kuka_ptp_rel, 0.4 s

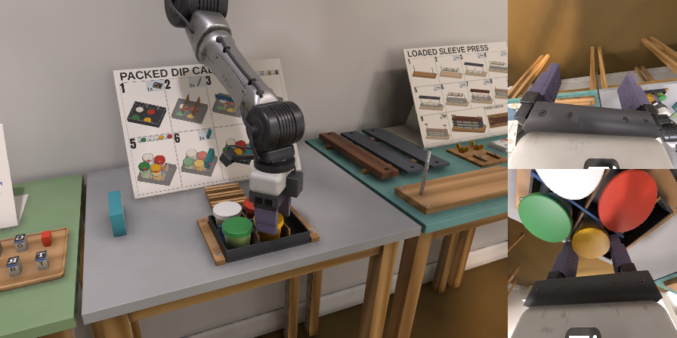R joints -22 23 -30 93 8 -62 -32, 169 -224 858, 0 0 -100, -91 42 0, 54. L joints 17 22 -36 97 28 -97 36, 440 179 1057, 0 0 -100, 0 -100 0, 94. Torso joints 687. Base. Camera 760 -262 1231, -91 1 -42, 1 100 -1

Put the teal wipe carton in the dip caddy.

R: PTP_REL {A1 -0.19, A2 0.19, A3 0.06, A4 0.72, A5 0.04, A6 -0.44, A7 0.08}
R: GRIP(68.6)
